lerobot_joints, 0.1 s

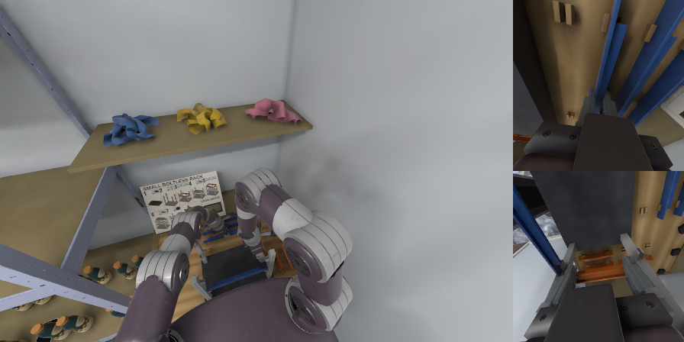R joints -21 20 58 97 -48 16 -21, 318 -140 188, -1 -22 -98, 100 -1 -1, 85. L joints -18 90 9 50 30 29 82, 517 -13 31, 0 -25 -97, 100 0 0, 15. Torso joints 981. Base. Camera 22 -27 981, 68 -23 -69, -32 -95 0
{"right_j1.pos": -20.8, "right_j2.pos": 19.7, "right_j3.pos": 58.2, "right_j4.pos": 96.7, "right_j5.pos": -48.4, "right_j6.pos": 15.7, "right_j7.pos": -20.9, "right_grip.pos": 91, "left_j1.pos": -17.7, "left_j2.pos": 90.0, "left_j3.pos": 9.2, "left_j4.pos": 50.3, "left_j5.pos": 29.7, "left_j6.pos": 29.0, "left_j7.pos": 81.5, "left_grip.pos": 16, "t1.pos": 980.6, "forward.pos": 0.0, "left.pos": 0.0, "turn_left.pos": 0.0}

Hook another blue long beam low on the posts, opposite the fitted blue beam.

{"right_j1.pos": -20.8, "right_j2.pos": 19.8, "right_j3.pos": 58.7, "right_j4.pos": 96.2, "right_j5.pos": -48.8, "right_j6.pos": 15.6, "right_j7.pos": -20.4, "right_grip.pos": 80, "left_j1.pos": -17.7, "left_j2.pos": 90.0, "left_j3.pos": 9.3, "left_j4.pos": 50.3, "left_j5.pos": 29.7, "left_j6.pos": 28.9, "left_j7.pos": 81.5, "left_grip.pos": 0, "t1.pos": 980.7, "forward.pos": 0.1, "left.pos": -0.1, "turn_left.pos": 0.0}
